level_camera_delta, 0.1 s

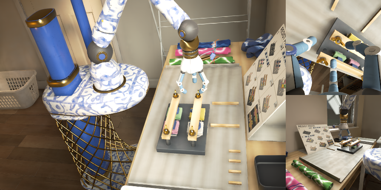R 85 696 964, 0 100 -1, -21 -1 -98, 68, tips 0 -50 146, 29 22 145, -34 20 147. Base. Camera 830, -11 58 81, 98 18 0

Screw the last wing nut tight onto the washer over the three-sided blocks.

R490460535500497500516t500500501i514503502m491505500 B500500500
